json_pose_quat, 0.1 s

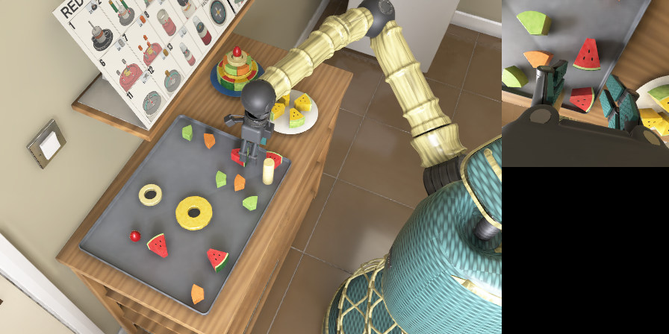R 638 -195 931, 4 -2 -100, -15 -99 1, 68. Camera 481 570 2036, 11 -53 -84, -97 -22 1
{"arm": {"position": [0.638, -0.195, 0.931], "rotation": [0.006, 0.997, -0.078, 0.021], "gripper": 0.068}}

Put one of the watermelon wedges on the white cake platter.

{"arm": {"position": [0.637, -0.195, 0.929], "rotation": [0.005, 1.000, -0.016, 0.004]}}
